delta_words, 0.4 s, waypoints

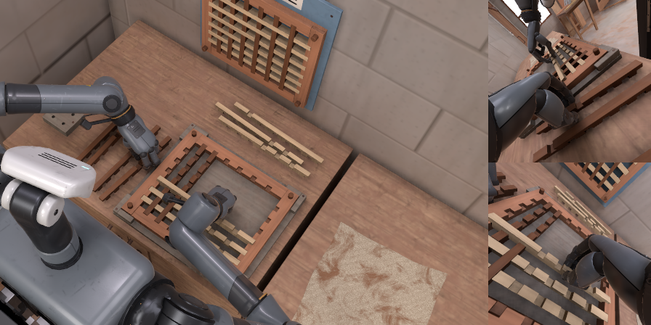R 11 1353 600, -6 100 -6, 55 9 83, 7, tips 16 36 123, 25 60 124, 6 59 124, -14 42 56. L -184 1371 761, 4 100 -4, -77 6 64, 19, tips 17 -29 124, 25 -64 124, 6 -64 124, -13 -40 66. Base. Camera 2264, 6 87 49, 100 -7 0

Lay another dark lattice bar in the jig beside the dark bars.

R down 2 away 4 tipaway 2 tipright 1 close 7t506535483i498481492m500482491r500501500 L right 0 open 1t500500500i500499500m500500500r500500500 B500500500
